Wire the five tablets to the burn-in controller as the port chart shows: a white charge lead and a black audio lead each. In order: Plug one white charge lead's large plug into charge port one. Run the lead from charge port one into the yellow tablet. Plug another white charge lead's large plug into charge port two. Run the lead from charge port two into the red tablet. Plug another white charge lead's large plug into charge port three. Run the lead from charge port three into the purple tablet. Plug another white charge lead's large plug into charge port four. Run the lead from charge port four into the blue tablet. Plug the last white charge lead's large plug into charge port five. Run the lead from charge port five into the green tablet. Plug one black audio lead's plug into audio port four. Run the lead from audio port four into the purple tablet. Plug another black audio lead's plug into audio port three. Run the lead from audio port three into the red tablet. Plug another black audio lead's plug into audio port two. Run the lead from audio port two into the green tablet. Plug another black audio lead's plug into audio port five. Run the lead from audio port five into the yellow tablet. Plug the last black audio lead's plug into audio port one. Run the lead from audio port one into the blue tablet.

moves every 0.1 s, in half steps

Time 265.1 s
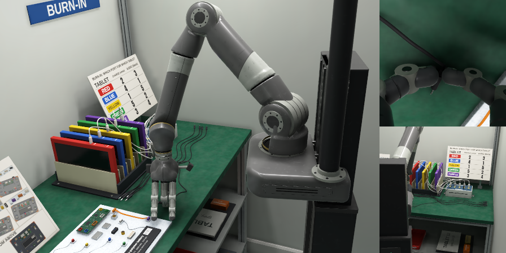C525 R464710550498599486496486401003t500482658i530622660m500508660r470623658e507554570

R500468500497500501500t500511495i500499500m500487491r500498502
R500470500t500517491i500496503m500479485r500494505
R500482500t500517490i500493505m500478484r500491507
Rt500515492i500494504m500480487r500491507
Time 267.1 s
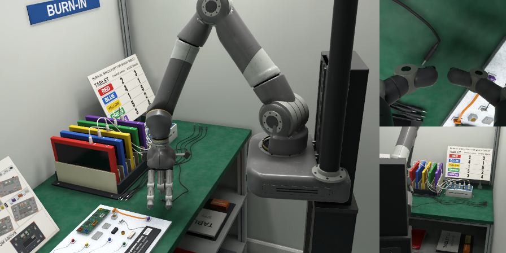C525 R462698550497599490496490401011t500482658i530619662m500516660r470625657e515545565

Rt500501500i500505496
R500500500i500505496m500499500
hold
hold
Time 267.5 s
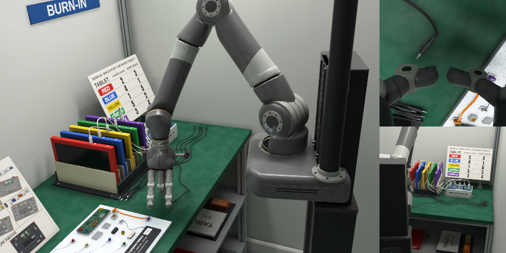C525 R462698550497599490496490401009t500483658i530623658m500515660r470625657e515545565

Ri500502498
hold
hold
hold
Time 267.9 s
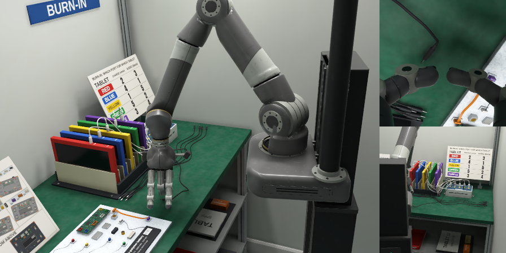C525 R462698550497599490496490401009t500483658i530623659m500515660r470625657e515545565

hold
hold
hold
hold
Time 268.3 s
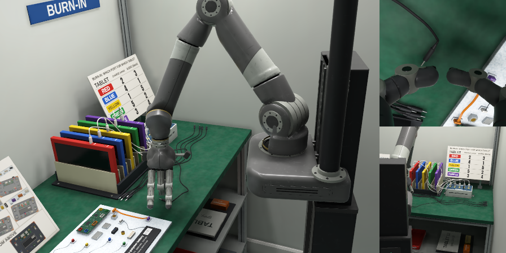C525 R462698550497599490496490401009t500483658i530623659m500515660r470625657e515545565

hold
R504522506501504498500t500497500m500504500
R507544511501506498500
R506550513500508500500m500503500
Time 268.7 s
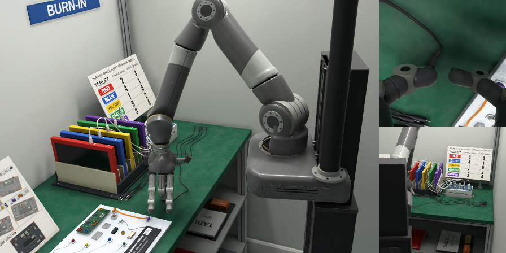C525 R463703551498600490494490401013t500481658i530623659m500517660r470625657e511548566

R506546513500508500500
R504534506t500499500
R501522503
R500512500
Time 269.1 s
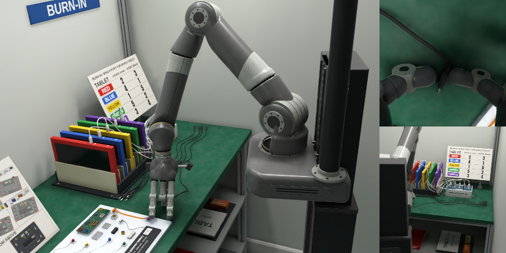C525 R464712553498600490490490401015t500480658i530623659m500518660r470625657e506553568

R500506500
hold
hold
R500500500
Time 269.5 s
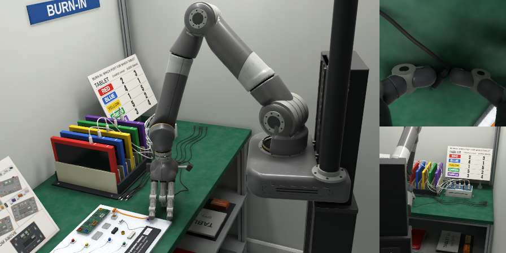C525 R464712553498600491490490401015t500480658i530623659m500518660r470625657e505553568

hold
hold
hold
hold
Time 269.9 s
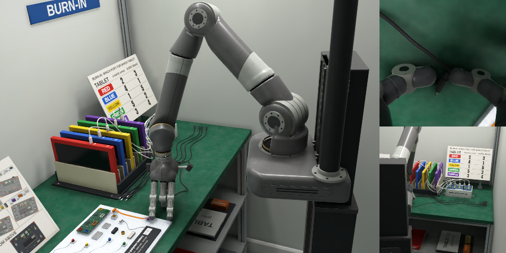C525 R464712553498600491490490401015t500480658i530623659m500518660r470625657e505553568

hold
hold
hold
hold
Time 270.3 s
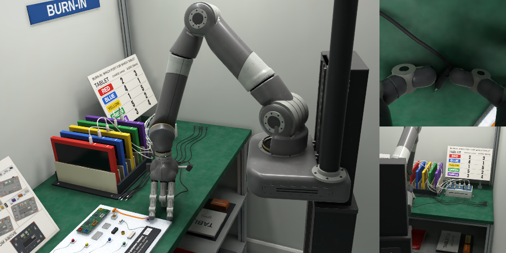C525 R464712553498600491490490401015t500480658i530623659m500518660r470625657e505553568

hold
hold
hold
hold
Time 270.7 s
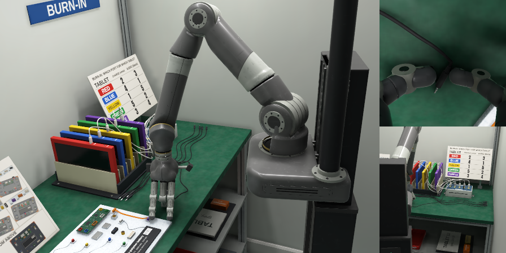C525 R464712553498600491490490401015t500480658i530623659m500518660r470625657e505553568

hold
hold
R504500506500506500500t500503500i500502498m500497500
R508500513500512500500t500502499i500501499m500496498r500499501
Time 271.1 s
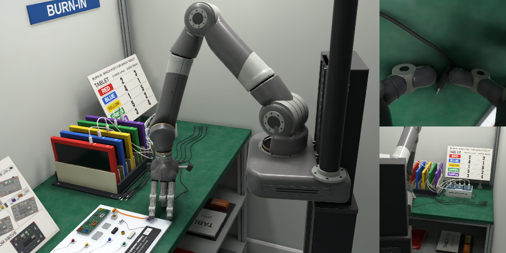C525 R464712554497600491487490401014t500480658i530623659m500517660r470625657e505553568

R512500519500518500500t500503500i500502498m500498500r500500499
R515500522500524500500t500503498i500501499m500494497r500498501
R515500524500528500500t500506497i500497502m500490495r500495505
R515500524500530500500t500507497i500493506m500489494r500493506
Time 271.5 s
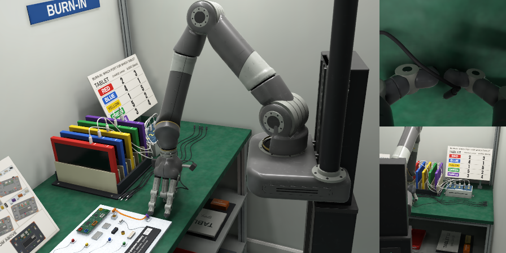C525 R467712558496600491471490405005t500483656i530621661m500512658r470619662e508552569

R513500524502530501500t500499502i500505496m500504503r500505496
R510500520504526499500i500504496r500506494
R506500508506520496500m500508504r500505495
R500500500508512496500i500505496r500505496
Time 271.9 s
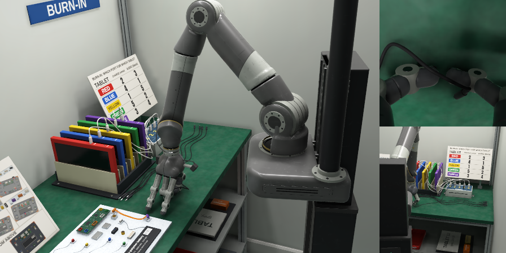C525 R469712562496600495452494413008t500483658i530617664m500515660r470619662e507551566

Ri500509492r500503497
R499498497503500499500r500503497
R500500500501500498500i500505496r500505496
Ri500502498r500503497
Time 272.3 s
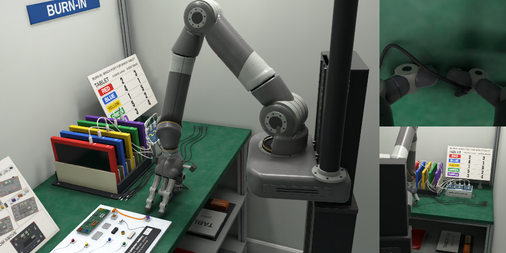C525 R469712562496600497451496413010t500483658i530624658m500516660r470619662e505550562

Rr500503497
Rr500505496
Rr500503497
Rr500503497
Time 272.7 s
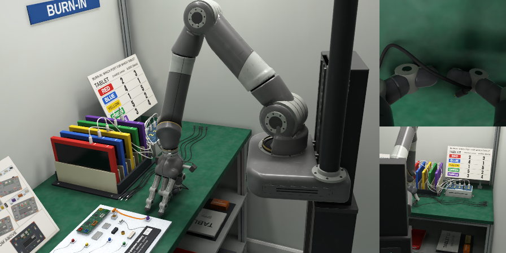C525 R469712562497600497451496413010t500483658i530625657m500516660r470620661e505551562

Rr500505496
Rr500503497
Rr500506494
Rt500499500m500501500
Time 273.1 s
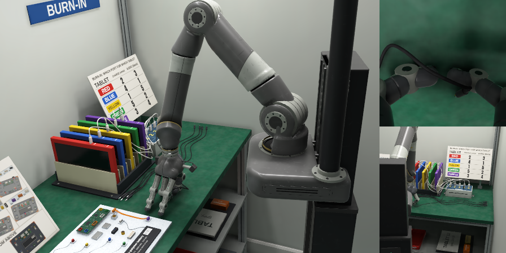C525 R469712562497600497451496413010t500483658i530625657m500516660r470619662e505551562

R500498500499498502500t500491500m500509500r500505496
R500498500497498503500t500483500m500517500
R501498503495494502500t500481502m500518502
R501498503495488502500t500486501r500504496
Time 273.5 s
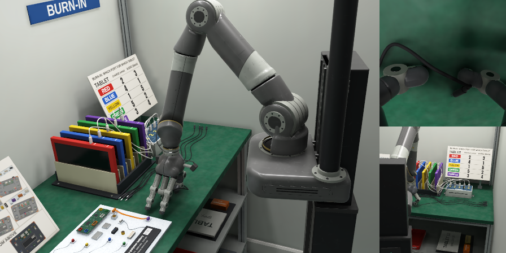C525 R469712562495600494454493411040t500468659i530625657m500531661r470622659e507551565

R501498503495486502500
R503498503495484502500t500494501r500503497
R502498505496480501500m500501500r500504496
R502500505498478499500t500499501r500503497
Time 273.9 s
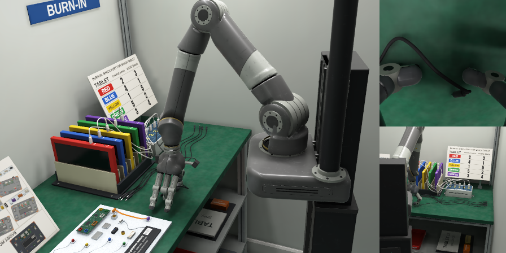C525 R469711563495599491467490406050t500462659i530625657m500535662r470621660e511551571

R501500504500478500500r500503497
R501500503500478500500
R501500504500478500500r500503497
R499498504500478500500
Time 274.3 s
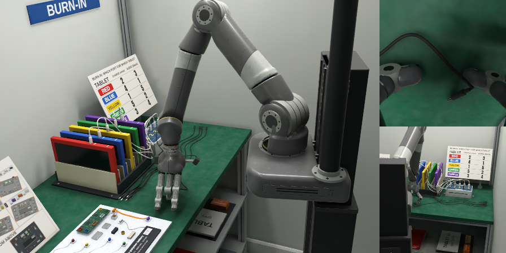C525 R470711564497599490484490402050t500462660i530625657m500535662r470620661e512552574

R499496502500480500500
R500492500500482500500r500503497
R501482498498486499500
R501472496500488500500r500503497
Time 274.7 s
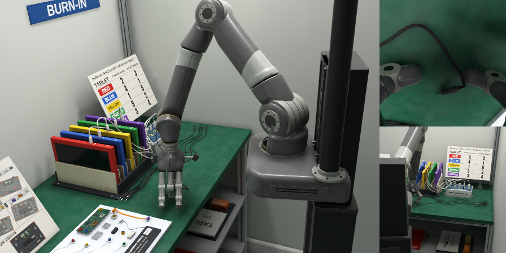C525 R470709564498599490496490401050t500462660i530625657m500535662r470619662e515552576

R505460491502492501500r500506495
R506448483506498500500
R505458485
R503482492
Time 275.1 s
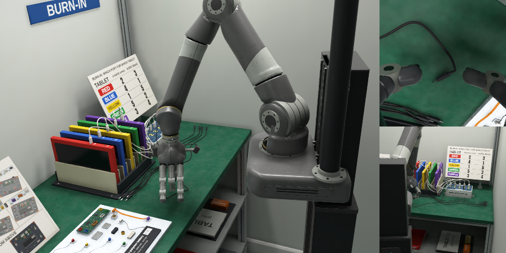C525 R471699561498600493499493400050t500462660i530625657m500535662r470624658e520544570

hold
hold
hold
hold
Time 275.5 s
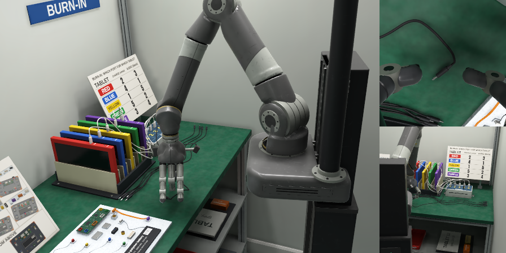C525 R471699561498600493499493400050t500462660i530625657m500535662r470624657e520544570

hold
hold
hold
hold
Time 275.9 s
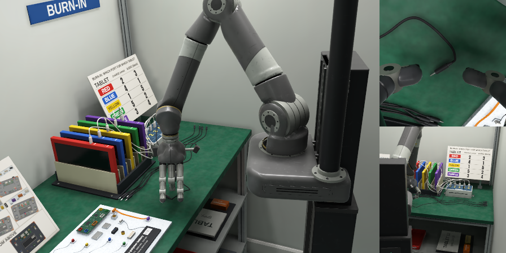C525 R471699561498600493499493400050t500462660i530625657m500535662r470624657e520544570

hold
hold
hold
hold
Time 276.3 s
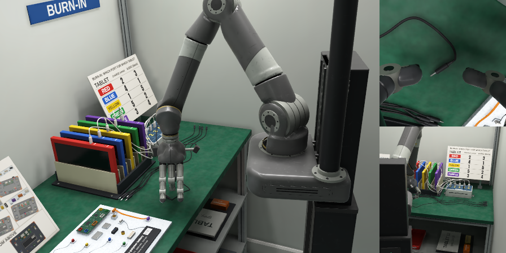C525 R471699561498600493499493400050t500462660i530625657m500535662r470624657e520544570

R498496499500510500500t500507498m500494498
R498494499499522502500t500512498m500488498
R496494501501534504500
R492496499499544502500t500508499m500488499
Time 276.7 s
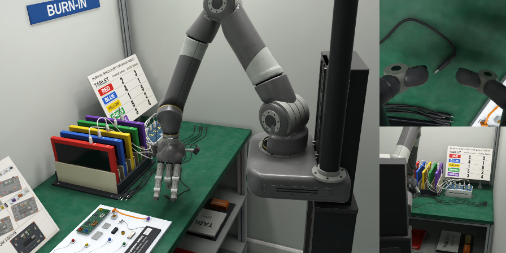C525 R470698561495600493479492403030t500472658i530625657m500525660r470624657e521543568

R488498498499550502500t500512500m500488500
R485498499500552500500t500510500m500495500
R486498497501554498500m500495500
R486498497501554498500t500498499i500499501m500497499
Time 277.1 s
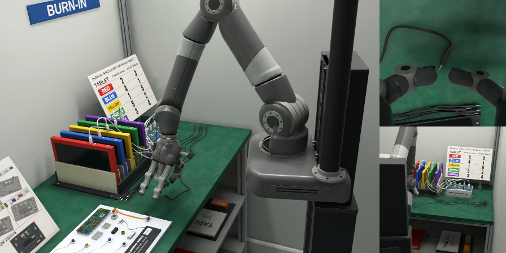C525 R467698561493600496441492420012t500481658i530625657m500517660r470624657e518542562

R488500498501546496500t500502496i500495505m500487494r500497502
R489502500501536496500t500499499i500499500m500499500r500500499
R492502499503526497500t500506497i500497502m500492496r500499501
R496502499503518497500t500501501i500503497m500505503r500503498
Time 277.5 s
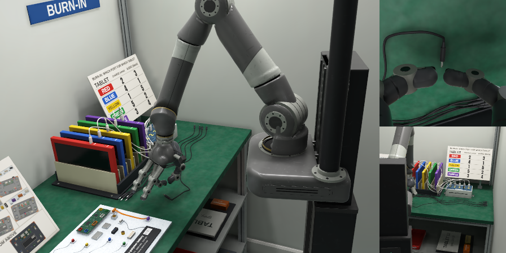C525 R464698561495600499422495437004t500482656i530622659m500510657r470624658e514542556

Rt500502500i500501500m500498500r500499501
Rt500500502i500503498m500505503r500500499
Rr500501499
Rr500503497
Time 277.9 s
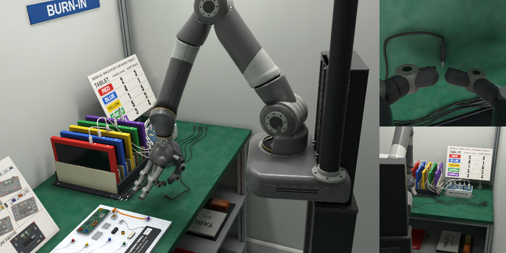C525 R465698561496600499421496439007t500483658i530625657m500513659r470620661e513542555

R501504498r500503497
R502524494r500505496
R505542491500498500500r500503497
R506550489500496500500
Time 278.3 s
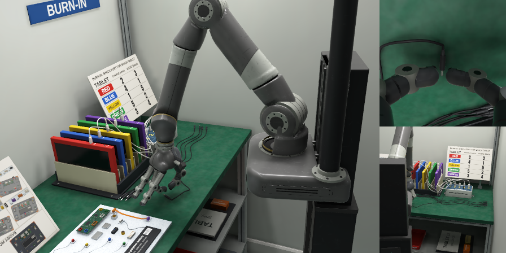C525 R465705559496600499421496438008t500483658i530625657m500514660r470621661e509545556

R506548489r500505496
R503536492r500505496
R501522498
R500512500
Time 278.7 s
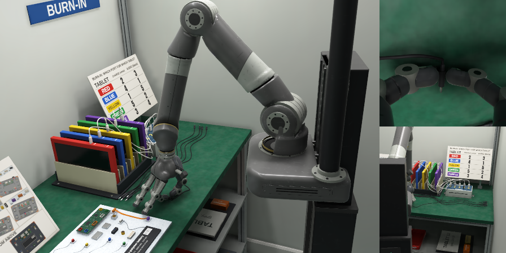C525 R466712558496600499422496438008t500483658i530625657m500514660r470624658e503550556

R500508500
hold
Ri500499501
hold
hold
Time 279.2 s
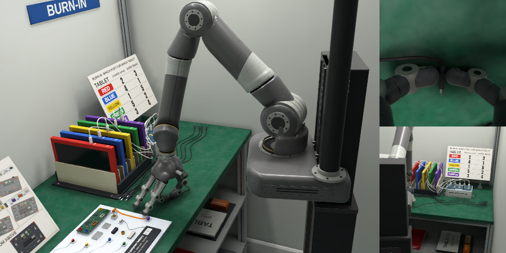C525 R466713558495600499422496438008t500483658i530625657m500514660r470625657e502550556

R500500500500500500500t500505500i500499500m500495500
hold
R500500500500502500500
R502502501t500500499m500499500
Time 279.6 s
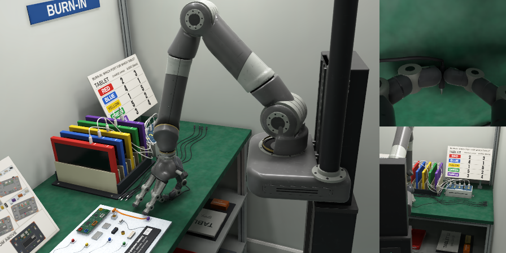C525 R466712558495600498422495438002t500486658i530622659m500511660r470625657e502550557

R502502501499500502500t500502498i500501499m500495497r500498502
R502500501496500505500t500503498i500501500m500494497r500497503
R502490501496500505500i500499500
R502476501497500503500r500497502
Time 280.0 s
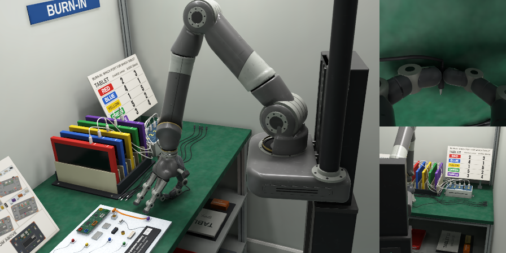C525 R466711558492600496422491438001t500486658i530620661m500510660r470622659e505550560

R500468500i500497502m500494497r500498502
R500470500t500504498i500496504m500493496r500498502
R500482500t500505498i500497503r500495504
Rt500505497i500495504m500492495r500497502
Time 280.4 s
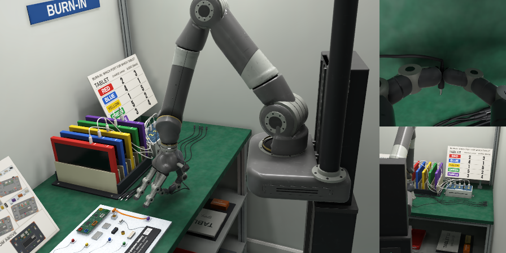C525 R466706558491600495422490438001t500486658i530617663m500510660r470617664e510546560

Rt500506497i500498501m500491495
R500500500i500497502m500490495
R500496500i500497502m500489494r500504497
R500474500500506500500t500507496i500496503r500504497
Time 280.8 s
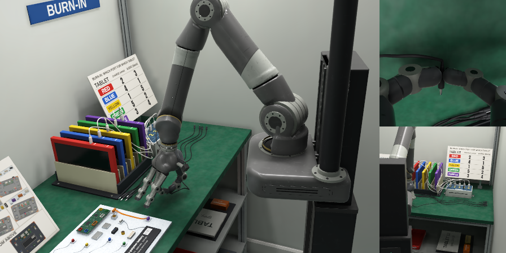C525 R466705558491600495422490438001t500486658i530614665m500510660r470613667e510546560

R499448502499512497500t500508496m500488493
R502420505496520494500i500497502m500487492r500502498
R501402509494528494500
R500394517489538494500t500509495i500497502m500485491r500501499
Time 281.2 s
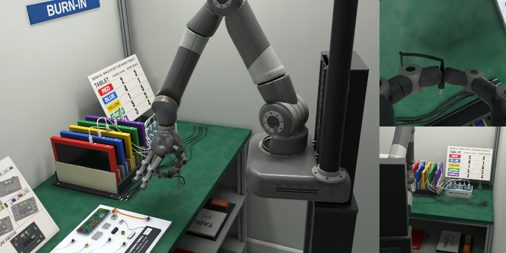C525 R466686559494600494411491454000t500487658i530610668m500510660r470612668e523537556

R501392522484546497500
R501400528479550499500t500510494i500497502m500484490
R499410534476552502500
R497420539473554505500i500498501m500483489r500503498
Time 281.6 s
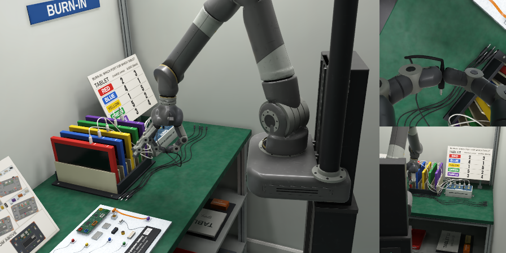C525 R466664566488598482401486493000t500487658i530607670m500510660r470611668e539529550

R496428541471552511500t500511493i500498501m500482488
R495438545469550517500i500497501m500481488r500502498
R494446547466550520500
R491452550465550522500t500512493i500497501m500480487r500499500
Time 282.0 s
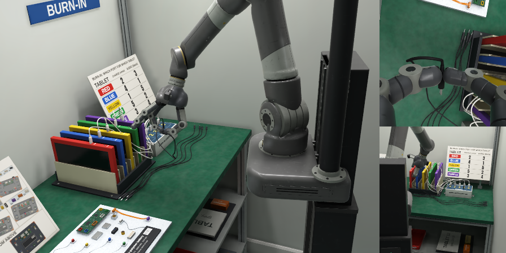C525 R464651575466589468409477535000t500487658i530604671m500510660r470612667e547527548

R488458551465548526500t500513492i500498501m500479486r500495503
R487466550468546531500i500497502r500493505
R486472552468544531500m500478485r500492505
R483476555469544534500t500514491i500497502m500477484
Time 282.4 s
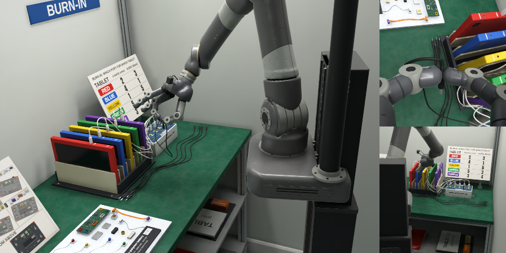C525 R461643586437569466433473569000t500487658i530601673m500510660r470605671e551528552

R480480557470544536500
R478484556472544539500t500515490i500497501m500476483r500497501
R474488557473546539500r500496502
R469496559476546538500i500497501m500475482r500496502
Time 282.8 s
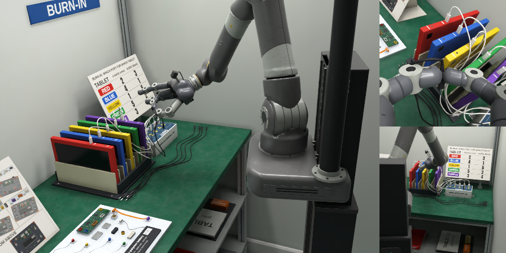C525 R454638598411541480468475591000t500487658i530598674m500510660r470601673e552531562

R466500560476546538500t500516489i500498501m500474481r500495502
R462506561479546537500
R455514563483548536500t500517489i500498501r500496502
R448524562486550535500
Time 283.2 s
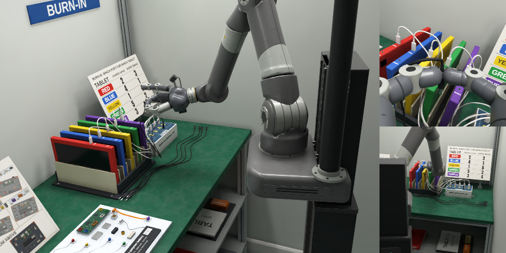C525 R446639611402517504501485599000t500487658i530596675m500510660r470596675e549540578

R447532562486550533500
R450540552489544526500
R457544538493536519500
R467538522496526511500
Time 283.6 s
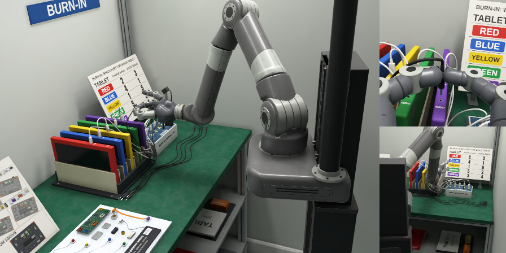C525 R435647624407498536536497593000t500487658i530595676m500510660r470595676e538555594

R477534511497516508500
R488518504499508504500
hold
hold
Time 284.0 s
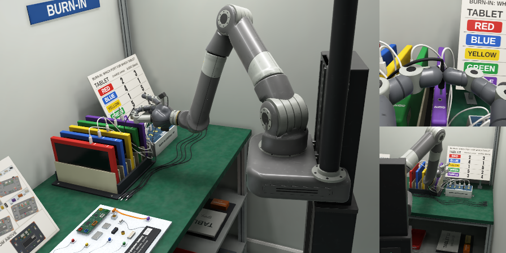C525 R433650625409496541541499591000t500487658i530595676m500510660r470595676e533561598

hold
R498502499
R500502500500502500500
R498500499502512501500
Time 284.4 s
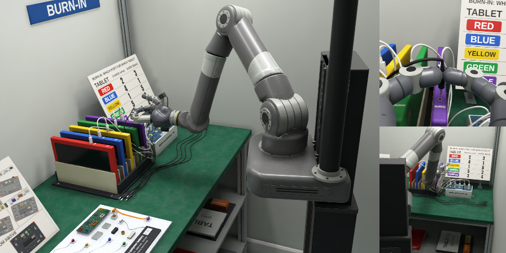C525 R433650626410496543543498590000t500487658i530595676m500510660r470595676e532561598

R497500497501524503500
R498500495499530502500
R498502495500532500500
R499502497502534501500e457514489
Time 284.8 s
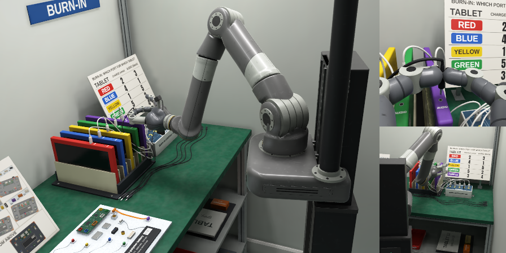C525 R432650625421495561562498579000t500487658i530595676m500510660r470595676e525563595

R496502499501534503500
R496502499499532502500
R497502497499532502500
R499500497499522502500
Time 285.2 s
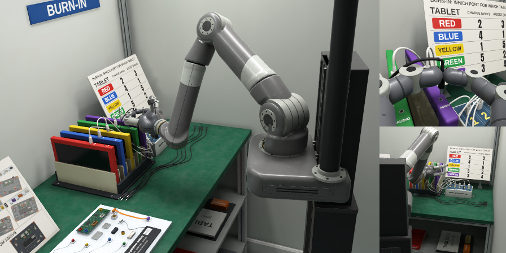C525 R432651625438494578578499562000t500487658i530595676m500510660r470595676e515566592

R498500499
R501500503500502500500
hold
hold
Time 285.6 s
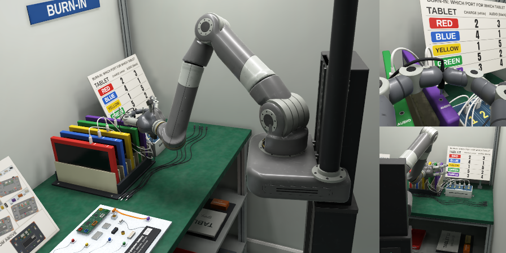C525 R432651625439494579579499561000t500487658i530595676m500510660r470595676e514567591

R501504498
R503508499503500499500
R500510500
R498508499
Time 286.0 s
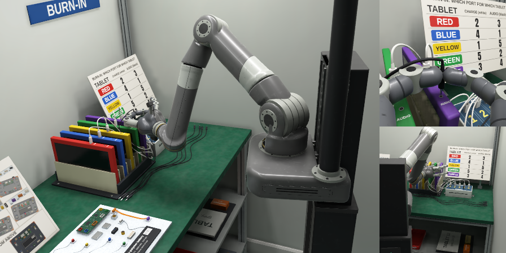C525 R432653625439494579579498561000t500487658i530595676m500510660r470595676e512568591

R499506502
R499504502
R499508502
R500514500
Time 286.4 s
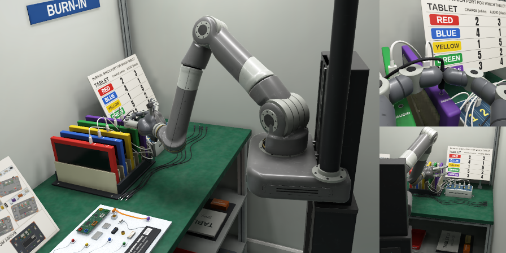C525 R432654625439493579579498561000t500487658i530595676m500510660r470595676e511569592

R500512500
hold
hold
R500510500
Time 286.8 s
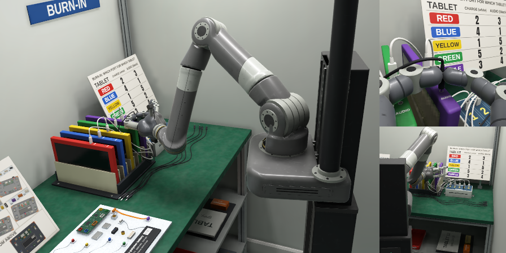C525 R432655625439493579579498561000t500487658i530595676m500510660r470595676e511570592

R500518500
R500522500
R500524500
R499518502
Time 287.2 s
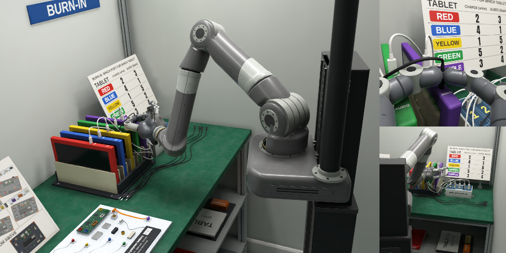C525 R432657625439493579579499561000t500487658i530595676m500511660r470595676e509572592

R500520500499500497500
R500514500
R500508500e504504506
R500506500
